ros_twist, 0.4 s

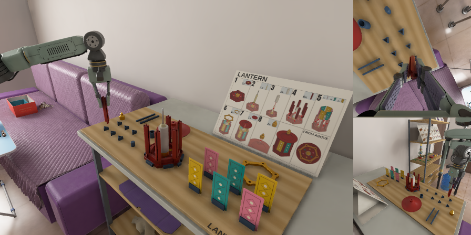R 747 -87 154, 0 0 -100, -70 72 0, 18. Base. Camera 116 -719 480, 82 38 -43, 42 -91 0

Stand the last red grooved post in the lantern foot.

twist: {linear: {x: -0.031, y: -0.191, z: 0.015}, angular: {x: 0.01, y: 0.00, z: 0.68}}
gripper: {position: 0.010}
cmd_vel: {linear: {x: 0.000, y: 0.000}, angular: {z: 0.000}}
